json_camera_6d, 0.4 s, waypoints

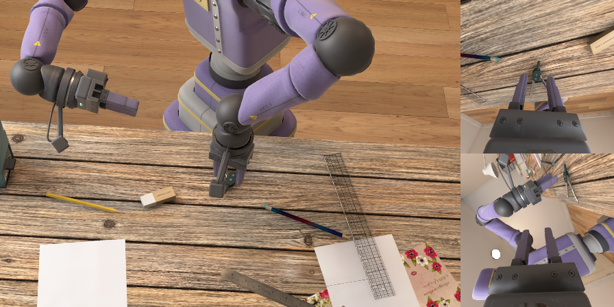R -172 -80 1214, 95 28 12, -19 22 96, 24. L -2 37 1272, -6 57 82, -92 -34 17, 32. Camera 1123, 6 -56 -82
{"right": {"position": [-0.172, -0.080, 1.214], "rotation": [-0.242, 0.934, -0.264, -0.189, 0.221, 0.957], "gripper": 0.024}, "left": {"position": [-0.002, 0.037, 1.272], "rotation": [-0.378, 0.747, -0.547, -0.924, -0.342, 0.171], "gripper": 0.032}}

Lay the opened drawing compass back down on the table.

{"right": {"position": [-0.172, -0.080, 1.214], "rotation": [-0.243, 0.934, -0.263, -0.189, 0.221, 0.957], "gripper": 0.024}, "left": {"position": [-0.002, 0.035, 1.283], "rotation": [-0.427, 0.729, -0.535, -0.902, -0.384, 0.197], "gripper": 0.032}}
